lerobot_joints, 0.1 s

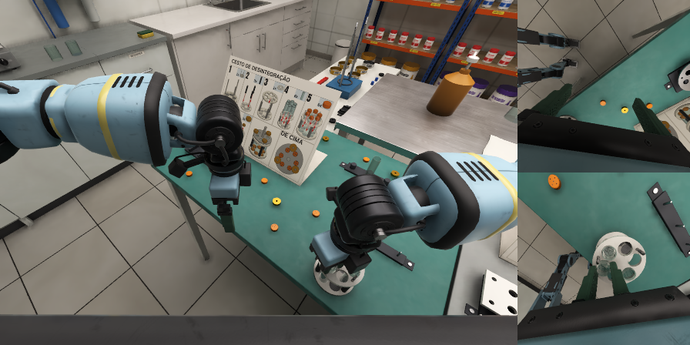R joints 97 43 -101 134 -104 83 -108, 299 -153 90, 0 -1 -100, 35 -94 1, 23. L joints 110 23 -102 106 -86 79 -9, 411 59 150, 0 -1 -100, 100 -1 0, 110. Torso joints 496. Base. Head 0 47. Camera 122 0 560, 68 0 -73, 0 -100 0
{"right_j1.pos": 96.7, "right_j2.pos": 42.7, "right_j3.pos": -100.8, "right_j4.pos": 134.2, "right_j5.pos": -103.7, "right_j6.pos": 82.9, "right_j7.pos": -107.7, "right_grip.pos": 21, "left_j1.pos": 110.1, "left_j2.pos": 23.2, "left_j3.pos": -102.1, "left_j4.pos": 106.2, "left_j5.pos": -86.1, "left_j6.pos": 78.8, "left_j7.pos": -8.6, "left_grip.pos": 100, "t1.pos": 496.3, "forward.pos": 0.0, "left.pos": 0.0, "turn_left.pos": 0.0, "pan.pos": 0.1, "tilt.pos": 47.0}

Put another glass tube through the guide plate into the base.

{"right_j1.pos": 96.2, "right_j2.pos": 42.6, "right_j3.pos": -101.1, "right_j4.pos": 133.9, "right_j5.pos": -104.4, "right_j6.pos": 82.7, "right_j7.pos": -107.8, "right_grip.pos": 0, "left_j1.pos": 110.0, "left_j2.pos": 23.2, "left_j3.pos": -102.1, "left_j4.pos": 106.1, "left_j5.pos": -86.1, "left_j6.pos": 78.8, "left_j7.pos": -8.7, "left_grip.pos": 100, "t1.pos": 496.3, "forward.pos": 0.0, "left.pos": 0.1, "turn_left.pos": 0.0, "pan.pos": 0.1, "tilt.pos": 47.0}
